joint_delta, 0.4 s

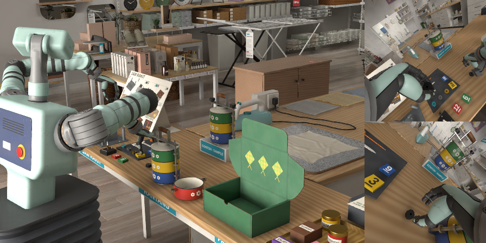R joints 106 13 -101 70 -138 91 -91, 563 54 71, -1 2 -100, 88 -47 -2, 40, tips 12 13 104, 18 66 105, 4 66 105. L joints 96 85 -78 96 127 -61 31, 563 276 269, -9 -24 -97, -94 34 0, 18, tips 13 -24 104, 18 -53 105, 3 -55 105. Torso joints 220. Base. Camera -775 -1477 812, 68 67 -29, 69 -72 -4

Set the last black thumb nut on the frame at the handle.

R467467490462467508506501t500499500i500500500m500500500 L500501500500501500500486t501487496i500509497m500505498 B500500500
